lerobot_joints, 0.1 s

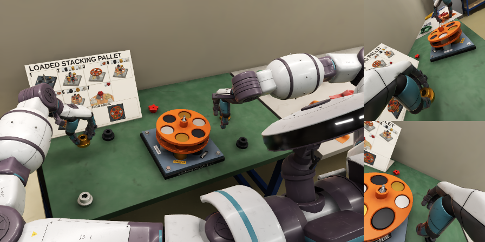R joints 148 42 -101 130 -112 90 -77, 645 -80 155, 1 0 -100, 97 -26 1, 55, tips 21 20 154, 34 95 154, 9 96 154. L joints 117 72 -74 91 113 -69 -45, 748 435 103, 1 -1 -100, -49 87 -1, 26, tips 22 -34 153, 34 -80 154, 9 -81 154. Torso joints 282. Base. Camera -185 485 921, 70 -34 -63, -37 -92 8
{"right_j1.pos": 147.7, "right_j2.pos": 42.0, "right_j3.pos": -101.0, "right_j4.pos": 129.8, "right_j5.pos": -112.3, "right_j6.pos": 90.3, "right_j7.pos": -77.3, "right_grip.pos": 46, "right_thumb_x.pos": 21.0, "right_thumb_y.pos": 20.3, "right_thumb_z.pos": 153.5, "right_index_x.pos": 33.6, "right_index_y.pos": 95.2, "right_index_z.pos": 154.1, "right_middle_x.pos": 8.9, "right_middle_y.pos": 95.7, "right_middle_z.pos": 154.1, "left_j1.pos": 117.1, "left_j2.pos": 71.7, "left_j3.pos": -74.2, "left_j4.pos": 91.1, "left_j5.pos": 112.7, "left_j6.pos": -69.4, "left_j7.pos": -44.7, "left_grip.pos": 22, "left_thumb_x.pos": 21.8, "left_thumb_y.pos": -34.1, "left_thumb_z.pos": 152.8, "left_index_x.pos": 34.1, "left_index_y.pos": -79.9, "left_index_z.pos": 154.2, "left_middle_x.pos": 9.2, "left_middle_y.pos": -81.0, "left_middle_z.pos": 154.4, "t1.pos": 282.0, "forward.pos": 0.0, "left.pos": 0.0, "turn_left.pos": 0.0}

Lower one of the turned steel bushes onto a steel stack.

{"right_j1.pos": 146.8, "right_j2.pos": 49.0, "right_j3.pos": -102.8, "right_j4.pos": 133.5, "right_j5.pos": -115.3, "right_j6.pos": 88.9, "right_j7.pos": -80.0, "right_grip.pos": 46, "right_thumb_x.pos": 21.5, "right_thumb_y.pos": 21.0, "right_thumb_z.pos": 153.1, "right_index_x.pos": 33.4, "right_index_y.pos": 95.4, "right_index_z.pos": 154.2, "right_middle_x.pos": 8.9, "right_middle_y.pos": 95.6, "right_middle_z.pos": 154.2, "left_j1.pos": 119.1, "left_j2.pos": 71.7, "left_j3.pos": -73.6, "left_j4.pos": 97.3, "left_j5.pos": 111.2, "left_j6.pos": -69.3, "left_j7.pos": -37.4, "left_grip.pos": 10, "left_thumb_x.pos": 24.7, "left_thumb_y.pos": -66.4, "left_thumb_z.pos": 141.0, "left_index_x.pos": 31.8, "left_index_y.pos": -65.5, "left_index_z.pos": 149.7, "left_middle_x.pos": 8.3, "left_middle_y.pos": -64.0, "left_middle_z.pos": 147.4, "t1.pos": 281.5, "forward.pos": 0.0, "left.pos": 0.2, "turn_left.pos": 0.0}
